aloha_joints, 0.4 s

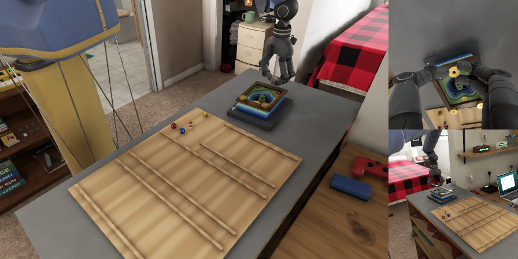R joints 104 -9 -131 71 -52 26 -152, 846 198 957, 1 0 -100, 82 -57 0, 12, tips 0 -19 158, 15 16 160, -15 15 160. Torso joints 805. Camera 953 -728 1438, -35 69 -63, 91 42 -4
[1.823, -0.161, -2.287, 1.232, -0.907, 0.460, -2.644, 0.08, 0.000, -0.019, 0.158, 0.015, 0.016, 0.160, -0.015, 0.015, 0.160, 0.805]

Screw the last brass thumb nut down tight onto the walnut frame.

[1.814, -0.159, -2.293, 1.227, -0.902, 0.456, -2.648, 0.00, 0.000, -0.015, 0.156, 0.015, 0.012, 0.159, -0.015, 0.010, 0.158, 0.805]
